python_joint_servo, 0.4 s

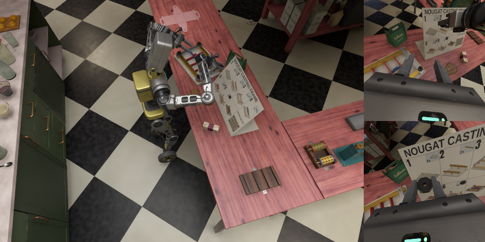R joints 101 23 -73 106 -127 100 76, 523 -59 1243, 79 -3 -62, -4 -100 0, 35. L joints 100 75 -48 142 -82 72 41, 342 161 1283, 70 -49 -53, -57 -82 0, 52. Torso joints 468. Base. Camera -45 -1134 2547, 11 48 -87, 96 -28 -3
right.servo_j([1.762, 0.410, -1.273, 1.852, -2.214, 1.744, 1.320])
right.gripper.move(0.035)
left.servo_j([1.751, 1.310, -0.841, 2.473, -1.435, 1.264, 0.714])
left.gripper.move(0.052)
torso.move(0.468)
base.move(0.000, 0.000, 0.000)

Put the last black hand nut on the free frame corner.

right.servo_j([1.674, 0.222, -1.356, 1.667, -2.322, 1.548, 1.263])
right.gripper.move(0.000)
left.servo_j([1.751, 1.310, -0.841, 2.473, -1.435, 1.263, 0.713])
